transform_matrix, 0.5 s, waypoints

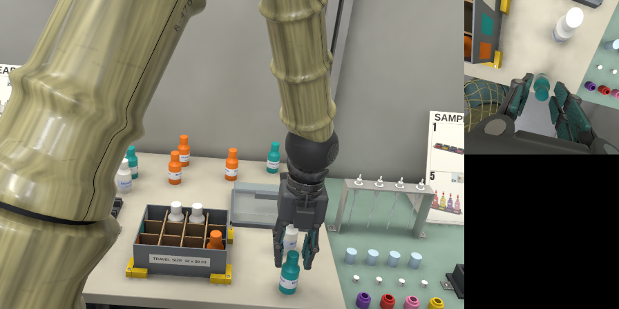R 355 -683 93, 0 0 -100, -39 -92 0, 42. Camera -192 -316 639, 81 -34 -47, -35 -93 7
matrix: 0.923 -0.385 0.003 0.355 -0.385 -0.923 -0.001 -0.683 0.003 0.000 -1.000 0.093; gripper: 0.042

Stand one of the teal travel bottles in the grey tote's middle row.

matrix: 0.920 -0.391 0.010 0.354 -0.391 -0.920 -0.005 -0.683 0.011 0.001 -1.000 0.092; gripper: 0.000
